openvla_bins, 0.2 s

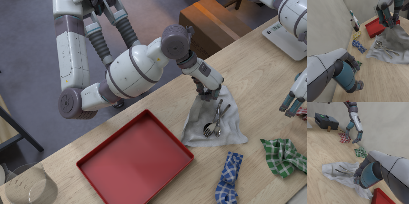R 184 -29 948, 5 52 85, 84 44 -31, 0, tips 22 45 154, 30 63 155, 9 59 154. L 480 2 948, 0 50 86, 54 -73 42, 41, tips 21 -28 153, 29 -88 155, 6 -89 155. Base. Camera 1790, 0 -50 -87

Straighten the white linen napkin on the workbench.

142 136 123 130 126 129 1 128 128 128 128 128 128 128 128 128 128 128 128 128 128 128 87 128 128 128 128 128 128 128 128 128 128 128 128
